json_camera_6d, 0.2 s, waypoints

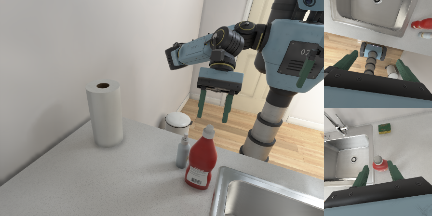R 133 21 492, -22 97 -12, -96 -20 21, 54. L 419 -51 470, -6 85 53, -92 -26 30, 110. Camera 506, 6 -85 -53
{"right": {"position": [0.133, 0.021, 0.492], "rotation": [-0.178, -0.162, -0.971, -0.958, -0.195, 0.208], "gripper": 0.054}, "left": {"position": [0.419, -0.051, 0.470], "rotation": [-0.390, 0.466, -0.794, -0.919, -0.255, 0.302], "gripper": 0.110}}

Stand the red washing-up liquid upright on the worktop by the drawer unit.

{"right": {"position": [0.128, 0.046, 0.490], "rotation": [-0.177, -0.163, -0.971, -0.959, -0.195, 0.208], "gripper": 0.054}, "left": {"position": [0.419, -0.051, 0.470], "rotation": [-0.391, 0.466, -0.794, -0.918, -0.255, 0.302], "gripper": 0.110}}
